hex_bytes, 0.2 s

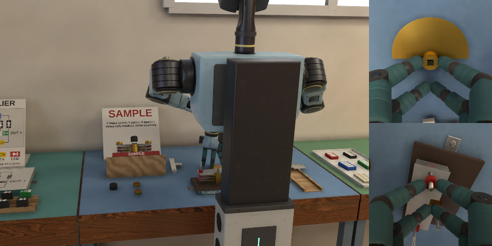R 178 576 1536, -8 100 -4, 44 0 -90, 10, tips 18 -13 130, 19 14 130, -19 7 128, -19 -6 128. L 112 647 1701, -9 100 0, -8 0 -100, 16, tips 19 16 131, 19 -17 131, -19 -6 128, -19 7 127. Base. Camera 666, 0 26 96, 100 -2 0

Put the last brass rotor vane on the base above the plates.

814803883800800800FFF800800800800800800800800800800800800800800800800800800FBE800800800800800800800800800800800800800800800
